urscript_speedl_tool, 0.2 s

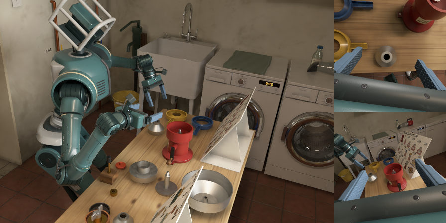R -34 563 1090, 58 14 80, 81 0 -58, 99. L 3 724 1529, 36 90 -24, -56 0 -83, 110. Base. Camera 914, 3 46 89, 100 -7 0

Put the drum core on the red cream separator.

speedl(in_tool([-0.097, 0.042, 0.038, -0.35, -0.35, 0.27]), a=5) # right
rq_move(93) # right
speedl(in_tool([0.000, 0.000, 0.000, 0.00, 0.00, 0.00]), a=5) # left
rq_move(0) # left
set_base([0.000, 0.000, 0.00])
